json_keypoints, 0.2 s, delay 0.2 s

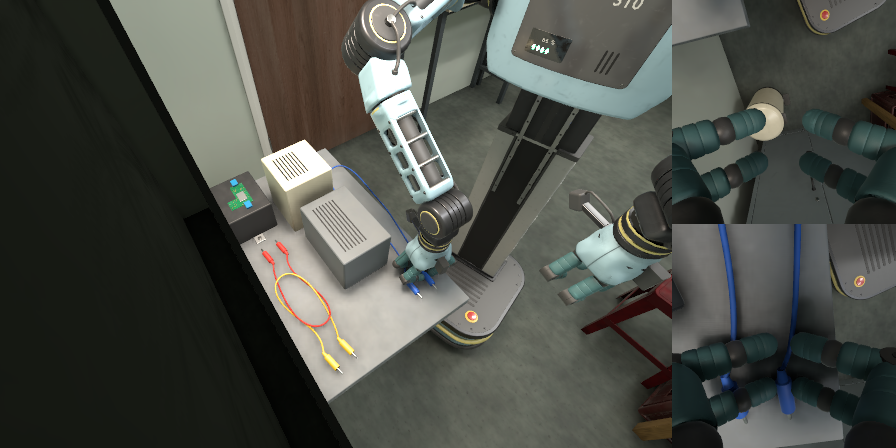R 430 -27 -8, -2 -4 -100, -89 45 0, 8, tips 19 -12 109, 19 12 109, -19 13 108, -19 -13 108. L 407 194 188, -3 -5 -100, -88 47 0, 23, tips 19 19 109, 19 -20 109, -19 -20 109, -19 19 109. Base. Camera 800 93 662, -42 -42 -81, -67 74 -4
{"right": {"points": [432.5, -21.5, 111.9, 442.5, -33.0, -7.9, 417.8, -20.6, -8.0], "thumb": [18.6, -11.8, 109.1], "index": [18.6, 12.1, 109.0], "middle": [-18.6, 12.8, 107.6], "ring": [-18.6, -13.0, 107.6]}, "left": {"points": [410.5, 199.2, 307.4, 388.5, 203.9, 187.6, 426.4, 183.8, 187.5], "thumb": [18.6, 19.5, 109.2], "index": [18.6, -19.7, 109.0], "middle": [-18.6, -19.6, 109.0], "ring": [-18.6, 19.5, 108.9]}, "base": [0.0, 0.0, 0.000]}

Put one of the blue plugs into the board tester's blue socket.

{"right": {"points": [432.3, -21.6, 107.9, 438.2, -32.3, -11.9, 420.4, -23.3, -11.9], "thumb": [18.6, -3.4, 109.0], "index": [18.6, 4.2, 109.0], "middle": [-18.6, 14.9, 108.5], "ring": [-18.6, -15.1, 108.6]}, "left": {"points": [410.9, 199.0, 307.4, 388.8, 203.8, 187.6, 426.8, 183.7, 187.5], "thumb": [18.6, 19.3, 109.2], "index": [18.6, -19.9, 109.1], "middle": [-18.6, -19.9, 109.1], "ring": [-18.6, 19.8, 109.1]}}
